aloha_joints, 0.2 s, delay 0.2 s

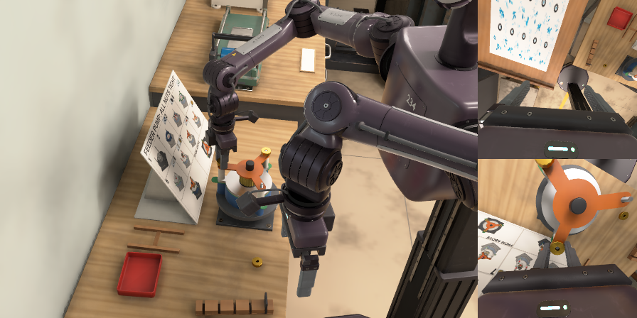R joints 66 63 -87 92 -71 -11 104, 451 -348 184, 0 0 -100, -23 97 0, 29. L joints 161 48 -142 112 -85 41 135, 415 298 541, 0 0 -100, 0 -100 0, 110. Torso joints 922. Base. Camera 611 836 1245, -13 -74 -66, -99 14 4
[2.816, 0.843, -2.481, 1.959, -1.477, 0.709, 2.356, 1.00, 1.152, 1.097, -1.523, 1.609, -1.242, -0.200, 1.816, 0.26, 0.922, 0.000, 0.000, 0.000]

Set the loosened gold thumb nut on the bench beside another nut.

[2.817, 0.842, -2.480, 1.958, -1.478, 0.711, 2.355, 1.00, 1.237, 1.096, -1.634, 1.612, -1.211, -0.163, 0.954, 0.00, 0.921, 0.000, 0.000, 0.000]
